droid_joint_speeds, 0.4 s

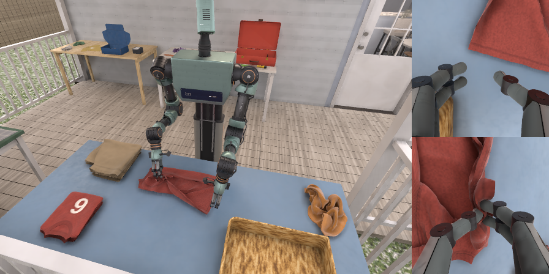R joints -24 -3 122 12 -69 -7, 402 -175 861, 50 22 -84, 86 0 51, 0, tips 0 -3 145, 12 7 147, -12 9 145. L joints 16 -7 90 2 -102 3, 511 159 873, 6 -16 -99, -100 -1 -5, 38, tips 0 28 146, 12 -27 147, -12 -27 147. Torso joints 797. Base. Camera 1190 249 1761, -79 -16 -59, -21 98 1

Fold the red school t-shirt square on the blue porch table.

[-0.41, 0.04, -0.02, 0.21, 0.69, -0.23, 1.00, 0.000, 0.000, 0.000, 0.000, 0.000, 0.000, 0.000, 0.000, 0.000, 0.00, 0.00, -0.01, 0.00, 0.00, 0.00, 0.70, 0.000, 0.000, 0.000, 0.000, 0.000, 0.000, 0.000, 0.000, 0.000, 0.000, 0.000, 0.000, 0.000]
